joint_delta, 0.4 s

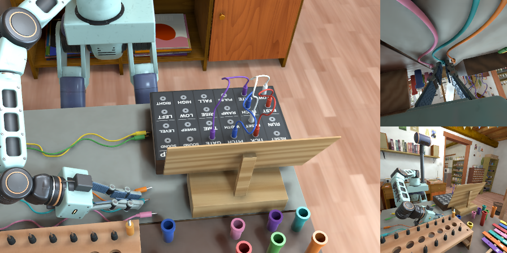R joints 31 83 48 48 6 79 67, 641 76 21, -13 84 -53, -99 -15 0, 11. Torso joints 265. Base. Camera 1192 105 933, -64 11 -76, 11 99 5

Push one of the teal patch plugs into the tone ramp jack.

R530436514583482474508489 T499 B500500500
